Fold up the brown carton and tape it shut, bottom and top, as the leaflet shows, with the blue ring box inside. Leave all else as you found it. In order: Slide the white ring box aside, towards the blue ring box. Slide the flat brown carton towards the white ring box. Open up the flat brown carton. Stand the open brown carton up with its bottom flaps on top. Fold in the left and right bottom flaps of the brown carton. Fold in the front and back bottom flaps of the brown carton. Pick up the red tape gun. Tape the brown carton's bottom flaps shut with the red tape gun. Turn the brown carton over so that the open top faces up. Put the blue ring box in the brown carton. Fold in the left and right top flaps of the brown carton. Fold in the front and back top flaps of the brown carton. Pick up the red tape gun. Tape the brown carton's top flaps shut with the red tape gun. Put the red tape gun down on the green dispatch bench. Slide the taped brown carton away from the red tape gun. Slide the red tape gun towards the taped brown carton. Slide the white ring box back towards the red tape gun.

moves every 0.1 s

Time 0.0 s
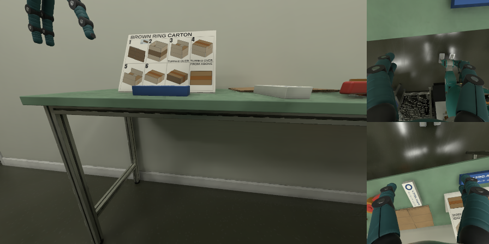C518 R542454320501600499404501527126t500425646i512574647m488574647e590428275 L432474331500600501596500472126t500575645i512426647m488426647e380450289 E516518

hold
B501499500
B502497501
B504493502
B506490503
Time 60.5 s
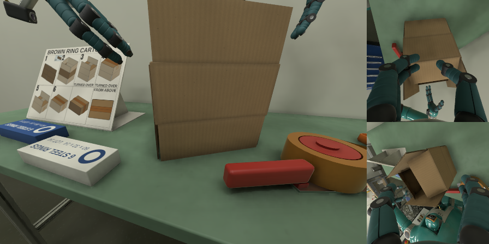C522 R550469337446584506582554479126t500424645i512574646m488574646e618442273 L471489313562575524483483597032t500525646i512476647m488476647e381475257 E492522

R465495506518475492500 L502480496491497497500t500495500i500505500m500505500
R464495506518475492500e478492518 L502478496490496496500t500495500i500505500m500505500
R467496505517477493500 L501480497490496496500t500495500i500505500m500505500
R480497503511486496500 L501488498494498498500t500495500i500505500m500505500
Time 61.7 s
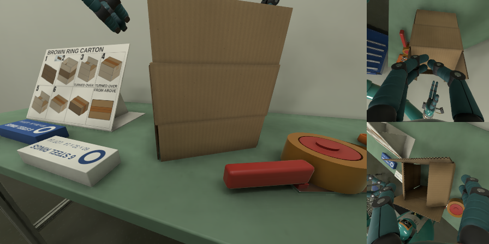C522 R534467340454588510586541530126t500424645i512574646m488574646e608439282 L472479311565574515477500597000t500508646i512494647m488492647e383471260 E492522

Lt500486493i500512495m500511495
R500500501 Lt500476485i500520489m500519490
Lt500470479i500525485m500524486
R500500500 Lt500473480i500523486m500522487
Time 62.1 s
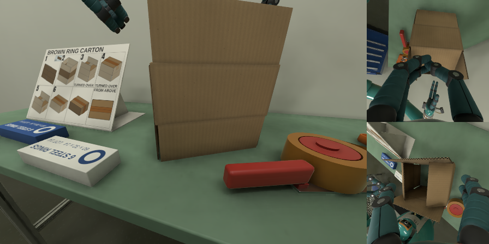C522 R534467341454588510586541529126t500424645i512574646m488574646e608439282 L472479311565574515477500597000t500500642i512499645m488498644e383471260 E492522

R493505498 L509501502t500475482
R481514496500500499500 L525502506500500501500t500479484i500518489m500518490
R473521495501500498500 L537503509499500502500
R471522495501501498500 L540503511499500503500m500517490
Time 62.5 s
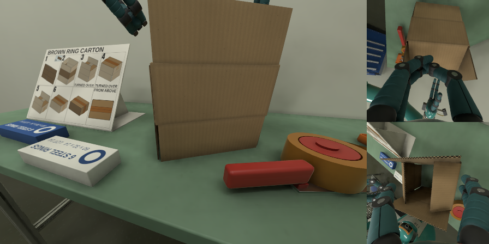C522 R527472339456589511587540530126t500424645i512574646m488574646e605440284 L482480314564575514477501597000t500497641i512502643m488501643e390470266 E492522

R472521495501501496500 L536507509500500503500t500481486i500516490m500516490
R476520495501502493500 L529515506500500503500m500515491
R479521496502502491500 L520520504500500503500m500516491
R482524498503503489500 L514521503499500503500t500480486i500517490
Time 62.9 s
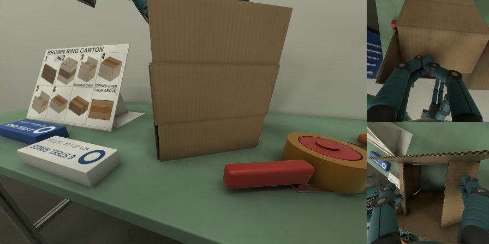C522 R516482337465593514591531528126t500424645i512574646m488574646e598441289 L495486317560579514478500597000t500497641i512502643m488501643e400470274 E492522

R486526498503503487500 L509519502499500503500m500516490
R489528500503503486500 L505516501t500481487i500516491m500515491
R492529501503504486500e475498510 L503512500500500501500t500482488i500515492
R495530501503504486500m500499501e476499509 L502508500i500514492m500514492
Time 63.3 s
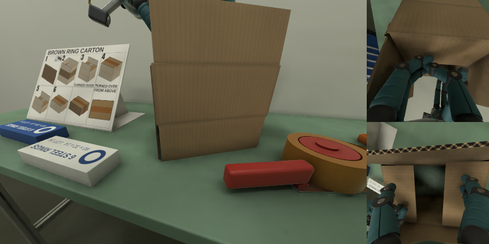C522 R511493337486597520597509524126t500424645i512574646m488575646e587440294 L497492317558581513478500597000t500498641i512503643m488501643e403472275 E492522

R498523501502503489500e482499506 L498493499t500483489i500513493m500513493
R500513501501501495500m500497502e492501503 L493470497501500501500t500484489i500512493
Rm500496502 L492462497503500501500t500485491i500511494m500511494
Rt500503501m500496502 L496480498t500486491
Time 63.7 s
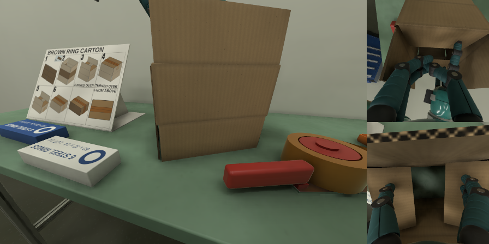C522 R511498337496597523597499523126t500423645i512574646m488576646e582439295 L495483316557581515478498597000t500498642i512502644m488501644e402467275 E492522

Rm500496502 L499496500i500511494m500511494
Rm500495502 Lt500487492i500510495m500510495
Rt500504502
Rm500494502 Lt500488493i500509495m500509495
Rt500505502m500493502 Lt500490494i500508496m500508496
L500500502i500507496
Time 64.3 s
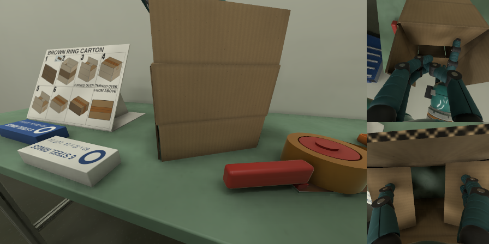C522 R511498337496597523597499523126t500423645i512574646m488576646e582439295 L495482316557581515478498597000t500499642i512502644m488501644e402466275 E492522

Rt500506502m500493502 Lt500490494m500507496
Lt500491495
Rt500506502 Lt500490494i500508496m500508496
Lt500488493i500509495m500510495
Lt500489493m500509495
Rt500505502m500497501 Lt500489494m500509496
hold
Li500508496
Lt500493496i500505497m500506497
Rm500498501 Lt500495497i500504498m500505498
hold
Lt500493496i500506497m500506497
Rt500504502
Rm500499501
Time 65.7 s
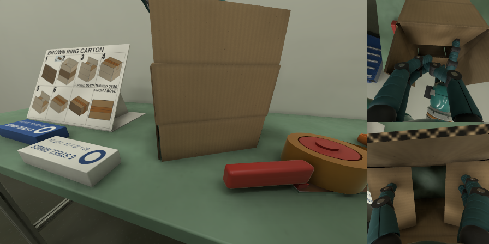C522 R511498337495597523597499523126t500425646i512574646m488573647e582440295 L495482316557581515478498597000t500499642i512501645m488500645e402466275 E492522

hold
hold
hold
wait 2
R502507501t500497498i500506497m500506497 L496478497501500500500t500494496i500505497m500505497
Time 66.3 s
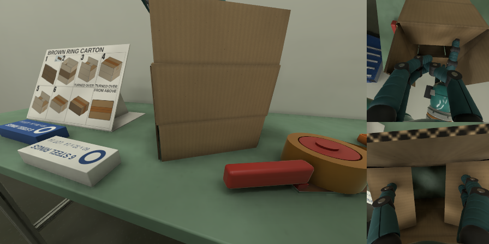C522 R511498337495597522597499523126t500425646i512574646m488573647e582439295 L495481316557581515478498597000t500499642i512501645m488500645e402466275 E492522

R503509502501500500500t500486491i500514492m500517490 L494458493502500500500t500506500i500493500m500494500
R503510502t500476481i500522486m500527482 L500460484504500501500t500524503i500476502m500477502
R503510502501500500500t500473478i500519488m500531478 L510475475506500502500t500533504i500470503m500471503
R502510502501500500500t500477479m500526479 L519488465509500503500i500473503m500474503
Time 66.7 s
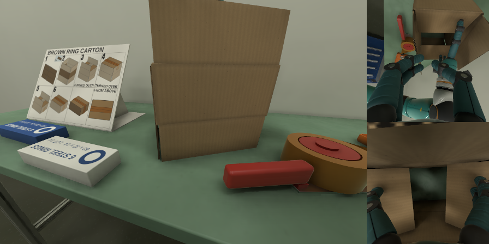C522 R511500338495597525597499522126t500402628i512595634m488596633e583441295 L496466307555580522478489597026t500522645i512479647m488479647e402457274 E492522

R503510502501500500500t500486486m500519483 L527498459510500503500t500518501i500483500m500483500
R504509502t500493493i500501499m500508493 L530507460509500503500i500491500
R505509502500500499500t500501502i500497502m500495503 L529515467507500503500m500495500
Rt500508507i500493505m500483513 L528528478
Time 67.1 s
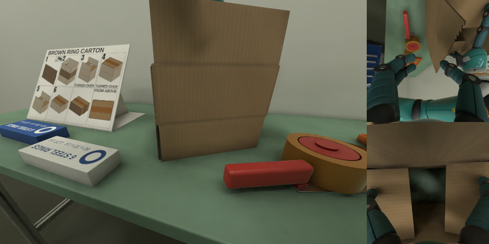C522 R511501339495596526597499522126t500399626i512596633m488607625e584441295 L509470291552579532478476595049t500534646i512467647m488467647e408451277 E492522

Rt500515511i500488508m500479515 L525537488501500500500
Rt500519513i500487508m500478515 L515527496
R501510501t500520512i500488506m500479513 L505508500
Rt500518511i500493503m500483511
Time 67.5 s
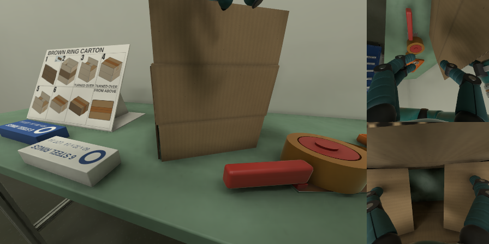C522 R512500339496596526597498522126t500408633i512585640m488600630e583440295 L514479289552579532478476594050t500534645i512467647m488467647e413455280 E492522

Rt500509506i500501499m500488508
Rt500501502i500506497m500491506
Rt500497499i500508496m500493505
Rt500495498i500507496m500494504 L500500502
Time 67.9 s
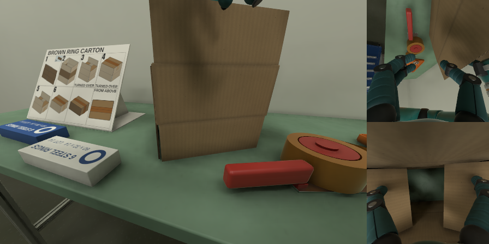C522 R512501339498596526597496522126t500411635i512590637m488600630e583440296 L514479289552579532478476594050t500534645i512467647m488467647e413455280 E492522

Rt500495496i500506496m500495503
Rt500494496i500505497m500496503 L500500502
Rt500494495
Rt500494496i500502498m500497502
Ri500501499
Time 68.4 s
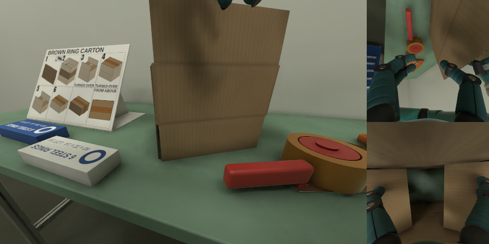C522 R512501339498596527597496522126t500408633i512595633m488600630e582440296 L514479289552579532478476594050t500534645i512467647m488467647e413455280 E492522

Rt500495497m500497502 L499500507
Ri500501499 L496500518502500501500
L494501525504500501500
L494504526504500501500
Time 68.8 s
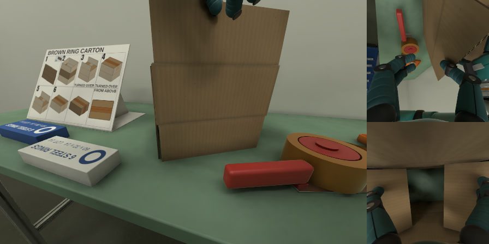C522 R512501339498596527597496522126t500407632i512596632m488600630e582440296 L512479297551578535478472594049t500534645i512467647m488467647e412456279 E492522

L495509525504500501500
Ri500501500 L495514524504500501500
L496520522504500501500t500503501
L496526519504499501500t500506501
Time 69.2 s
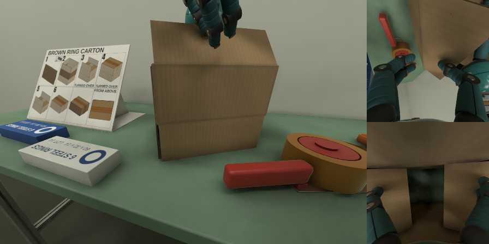C522 R512501339498596527597496522126t500406632i512598632m488600630e582440296 L511485306550576541479465591046t500530645i512467647m488467647e410460279 E492522

Rt500497498 L497528514504499501500t500507502
Ri500499500 L498528509504500502500t500506501
Rt500498499i500498501m500496503 L498525506503500502500t500505501
L499521506
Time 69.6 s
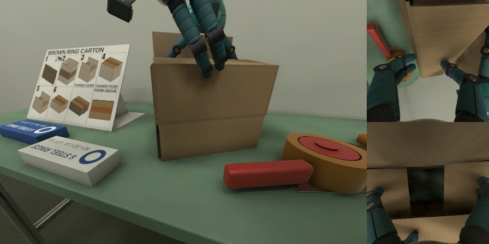C522 R512501339498596527597496522126t500406632i512596633m488600630e582440296 L510494310549575546480459589051t500535646i512467647m488467647e408467279 E492522

Rm500497502 L499516505
Ri500500499
Rt500497498 Lt500501500i500501500m500501500
Ri500501499 Lt500494499i500505499m500504499
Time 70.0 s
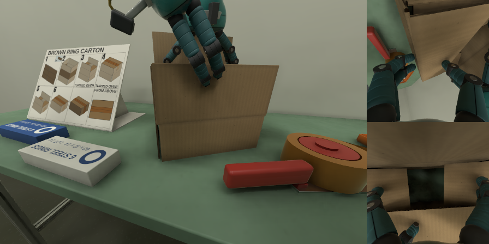C522 R512501339498596527597496522126t500406632i512594633m488600630e582440296 L509497310549575546480459589053t500537646i512466647m488467647e408469279 E492522

Lt500489498i500508499m500508499
R501498499500500503500t500506505i500491505m500485509 Lt500485497i500511498m500510498
R501477498503500504500t500518510i500482510m500477513 Lt500487498i500510499m500506499
R501459497505500505500t500530513i500473512m500469515 Lt500490498i500509498m500504499
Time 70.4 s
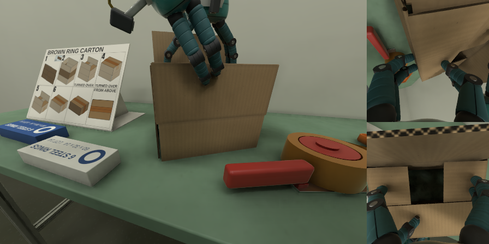C522 R512494338496595530597498522126t500416639i512584640m488584640e584438294 L509496310549574546480459589050t500536645i512466647m488472646e408468278 E492522

R501451498506500504500t500533512i500472511m500470512 L500504500499500500500t500492499i500507499m500502500
R500452500506500503500t500527508i500477508m500475508 Lt500494499i500506499m500501500
R499457503506500503500t500482494i500504501m500504501 Lt500496500i500504500m500499500
R497467513508500503500t500481496i500511499m500511499e499488495 Lt500497500
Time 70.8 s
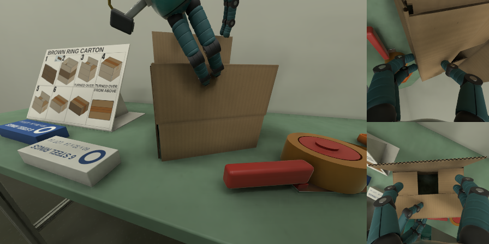C522 R511473339491592539598500522118t500431646i512567648m488566648e586431290 L509496310549574546480458589050t500536645i512466647m488471646e408469278 E492522

R495480526511500503500t500485498e496493498 Li500503500m500499500
R493493535513500503500t500500501 Lt500497500
R492501538513500503500 Lm500499500
R494515534509498502500
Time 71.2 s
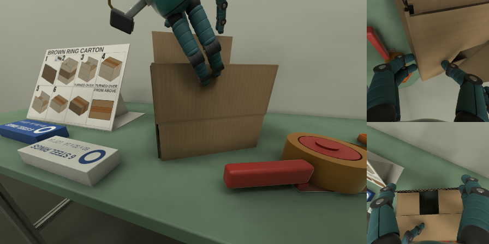C522 R508471354487583555597500523126t500425645i512574646m488574647e584431291 L509496310549574546480458589050t500536645i512466647m488470646e408468278 E492522

R498530526501495500500
R502531510496495499500 Li500504499
R505516489496497499500 Lt500496500m500501500
R506504475496499498500
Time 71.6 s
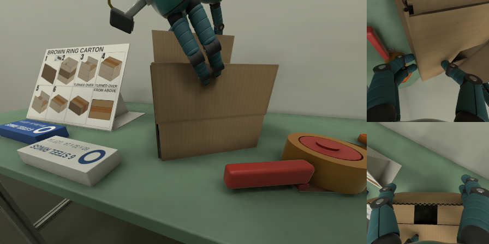C522 R509480354485585550596500528126t500425645i512574646m488574647e585436293 L509496310549574546480458589050t500535645i512466647m488470646e408468278 E492522

R506503472494500496500
R505507473491500495500
R504512475488501494500 Lt500498500i500504500
R504515479487503494500e491497502 Lt500499500m500499500
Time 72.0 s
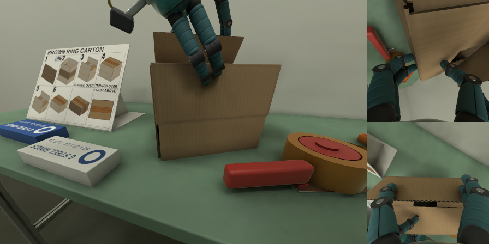C522 R512483344492592538596497528126t500425645i512574646m488574647e586435292 L510496310549574546480458589050t500534645i512465647m488470646e408468278 E492522

R503520482486504495500 Li500504500
R503523487485504496500
R502524492485504498500t500500501
R501523497488504499500t500500501 Lt500498500m500501500
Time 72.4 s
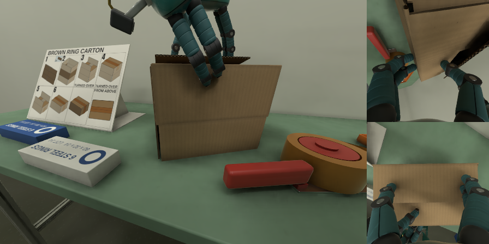C522 R513491339498598520597497524126t500425645i512574646m488576646e582437294 L510496310549574546480458589050t500535645i512465647m488469646e408469278 E492522

R501520499492503500500 Lt500497500i500506500m500502500
R501516500495502501500
Rm500497501
Lt500497500i500505499
Lt500498500i500504499m500499500
Rt500501499m500495502
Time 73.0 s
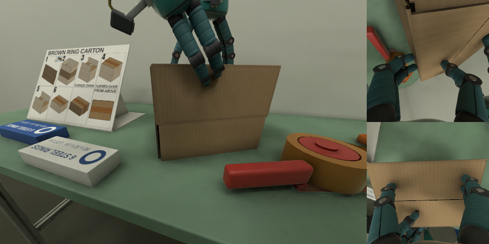C522 R513495338498599515597499523126t500424646i512574646m488577645e581439296 L510496310549574546480458589050t500535646i512466647m488470646e408469278 E492522

R501494502m500494502 L498491502t500499500i500502500e499490500
R500469504 L496467501t500503500i500498500m500494500e499476499
R501450503m500495502 L491449500t500507500i500493500m500489500e495469496
R505449497500502501500 L483449497499500499500t500509500i500491500m500488500e489471491
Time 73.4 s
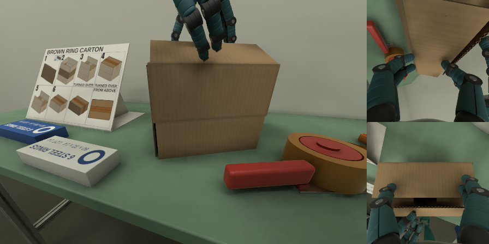C522 R513482339498599514597499522126t500425645i512574646m488572647e579434294 L507483310549575546480459589056t500538646i512464647m488465646e407460277 E492522

R510465492498511501500m500500501 L471462496497501498500m500492500
R513479488497523502500m500502499 L458472497495502497500
R517492483497530502500t500499501m500503499 L448481497494502497500
R520497478497532501500 L445484496495503497500
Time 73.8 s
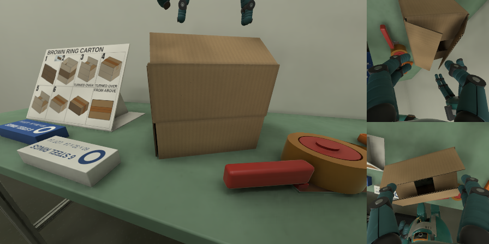C522 R519471334499599512600502493126t500425645i512574646m488573647e583429290 L490470308552575540480465592069t500544645i512457647m488457646e393456268 E492522

R523500476497533502500e523493487 L444484495495503496500
R523501476496532502500e523492485 L444485495494502496500
R523501476496532502500 L444486496494502497500
R523501476496533502500 L443485496494503497500
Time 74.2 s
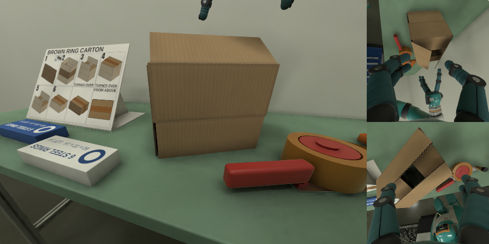C522 R529471323501600508584503446126t500424646i512574646m488574647e594425284 L465463306558575532482474595069t500544645i512457647m488457646e377457251 E492522

R523501476496533502500 L444485496494503497500
R523500476496532502500 L444486496495502497500
R523500476496532502500 L444486496495502497500
R523501475496532501500 L443485496494503497500
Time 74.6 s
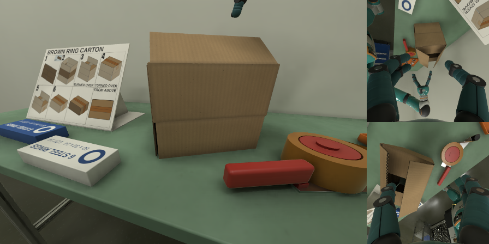C522 R539471312500600503548502412126t500424646i512574646m488574647e605425276 L440456304563574524484482597069t500544645i512457647m488457646e370456239 E492522

R518501481497525501500 L456489497495502498500
R509501492498512500500 L480496499
hold
hold
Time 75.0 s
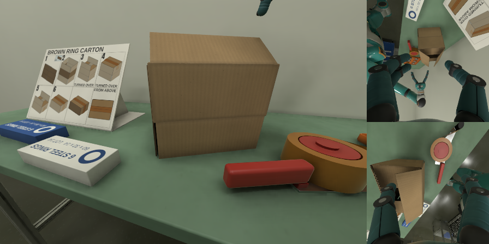C522 R544471307500600500527500404126t500424646i512574646m488574647e609426272 L429453302565573520486486598069t500544645i512457647m488457646e369456236 E492522

hold
hold
hold
L500501499
L500501498
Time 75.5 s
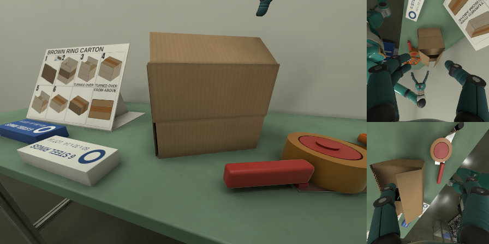C522 R544471307500600500527500404126t500424646i512574646m488574647e609426273 L429453302565574520486486598069t500544645i512457647m488457646e369456236 E492522

L500500499
hold
hold
hold
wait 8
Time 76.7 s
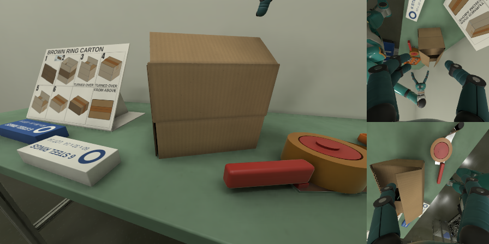C522 R544471307500600500527500404126t500424646i512574646m488574647e609426273 L429453302565574520486486598069t500544645i512457647m488457646e369456235 E492522

R500498500 L500499500
R500491498501500501500e501502502 L500491498501500500500e501493498
R500480497502500501500e501502503 L501480496502500500500e503484495
R501474497502500500500e498498502 L501473495502500500500e506478494
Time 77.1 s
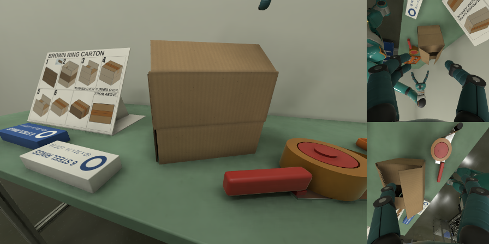C522 R544469306499600502527502404126t500424646i512574646m488574647e610431273 L429451300565573521486484598069t500544645i512457647m488457646e370457234 E492522

R500479498e495497501 L500478498e508478495
R499488502e493501501 L499488502499500500500e509483497
R499501505497500499500e492511507 L499503507497500500500e507494501
R499507505e495513508 L499508507
